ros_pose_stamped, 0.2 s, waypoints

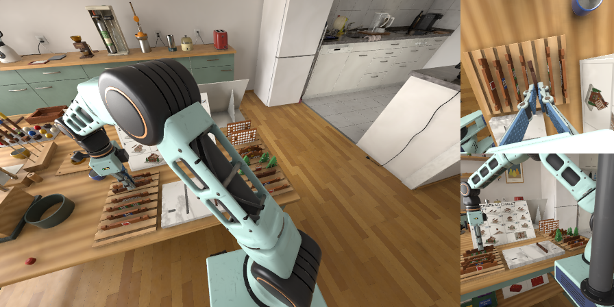R 407 431 872, 0 1 -100, 99 16 1, 7. Base. Camera -1 118 1387, 68 -15 -72, -21 -98 0
pose: {position: {x: 0.4073, y: 0.4308, z: 0.8722}, orientation: {x: -0.647, y: -0.762, z: -0.004, w: 0.000}}
gripper: {position: 0.0067}
base: {forward: 0.0000, left: 0.0000, turn_left: 0.000}

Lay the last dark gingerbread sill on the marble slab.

pose: {position: {x: 0.3991, y: 0.4070, z: 0.8802}, orientation: {x: -0.585, y: -0.811, z: 0.002, w: 0.002}}
gripper: {position: 0.0000}
base: {forward: -0.0001, left: 0.0002, turn_left: 0.000}
